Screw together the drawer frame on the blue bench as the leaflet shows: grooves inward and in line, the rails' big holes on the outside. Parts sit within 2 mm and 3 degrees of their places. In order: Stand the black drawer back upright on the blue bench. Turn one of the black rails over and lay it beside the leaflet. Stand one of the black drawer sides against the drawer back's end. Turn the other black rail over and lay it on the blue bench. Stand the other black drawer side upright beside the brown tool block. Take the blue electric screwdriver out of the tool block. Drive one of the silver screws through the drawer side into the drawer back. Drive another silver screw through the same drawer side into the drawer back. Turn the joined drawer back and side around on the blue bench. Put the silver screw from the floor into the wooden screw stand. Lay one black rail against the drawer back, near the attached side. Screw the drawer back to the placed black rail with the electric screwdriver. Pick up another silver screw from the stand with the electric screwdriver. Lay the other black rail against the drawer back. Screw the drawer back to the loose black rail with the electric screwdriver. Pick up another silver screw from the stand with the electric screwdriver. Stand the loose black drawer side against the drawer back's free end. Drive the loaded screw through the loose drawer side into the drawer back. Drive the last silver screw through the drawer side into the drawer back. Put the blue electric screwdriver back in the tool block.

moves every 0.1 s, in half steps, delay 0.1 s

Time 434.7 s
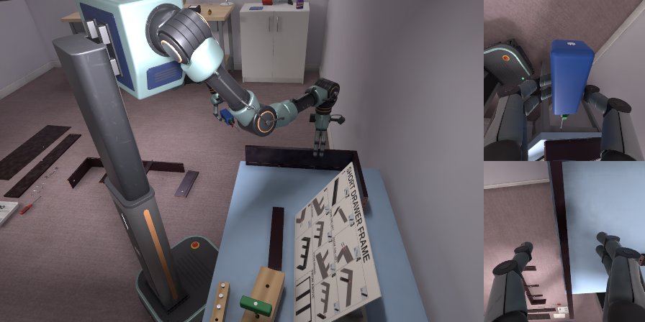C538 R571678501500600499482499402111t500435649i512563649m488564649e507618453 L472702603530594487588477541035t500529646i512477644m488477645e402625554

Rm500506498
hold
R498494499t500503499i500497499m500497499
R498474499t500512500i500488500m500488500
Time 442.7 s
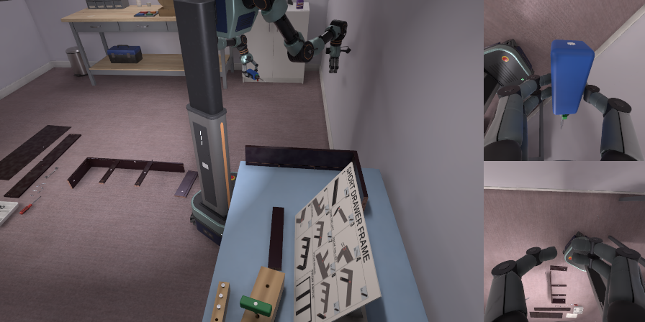C538 R620670663500600499494499400019t500481630i512518631m488518631e564621607 L510707752532594491583477552035t500529646i512477644m488477645e445628695

R499544497e501542503 L498542499e503540503
R499550497e500542504 L498546499e507540505
R498550499e499542504 L498548499e507540505
R498544499e500542504 L501542498e503540503
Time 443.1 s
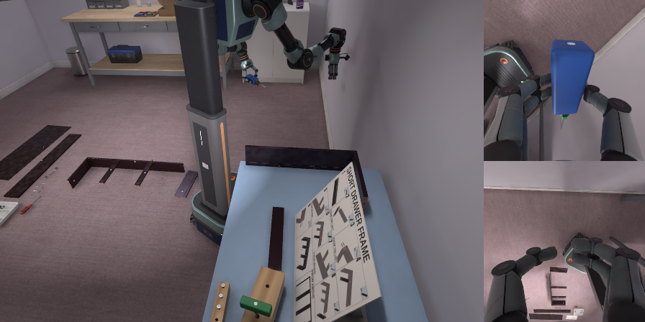C538 R620680663500600499494499400019t500481630i512518631m488518631e564630607 L510717752532594491583477552035t500529646i512477644m488477645e446637695

R497542497e501542503 L501540498e503542503
R497540497e501542503 L498538499e503542503
R499542497e501542503 L496540499e501542503
R498542499e502542505 L498538499e503542503
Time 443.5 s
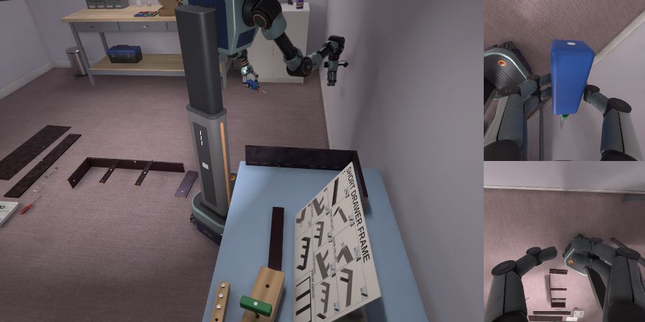C538 R620690663500600499494499400019t500481630i512518631m488518631e564639607 L510726752532594491583477552035t500529646i512477644m488477645e446646696

R498538499e500540504 L498536499e501542503
R499540497e501540503 L498538499e503542503
R499540497e501542503 L499538497e501542503
R499542497e501542503 L499540497e503542503
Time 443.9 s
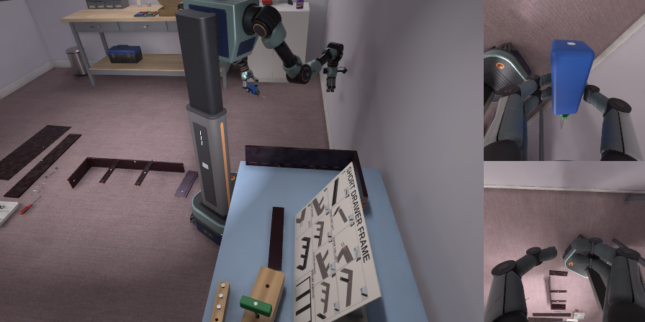C538 R620699663500600499494499400019t500481630i512518631m488518631e564648607 L510735752532594491583477552035t500529646i512477644m488477645e446655696

R498540499e500542504 L499540497e503542503
R498540499e501540503 L498538499e501542503
R498542499e501542503 L498538499e503542503
R499542497e501542503 L498540499e501542503
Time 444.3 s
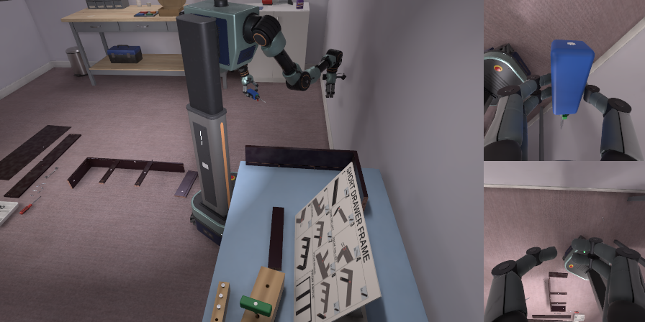C538 R620708663500600499494499400019t500481630i512518631m488518631e564657608 L510744752532594491583477552035t500529646i512477644m488477645e446664696

R499538497e501542503 L498538499e501542503
R499540497e501542503 L498540499e503542503
R499542497e501542503 L499540497e501542503
R499540497e501540503 L499536497e502542501
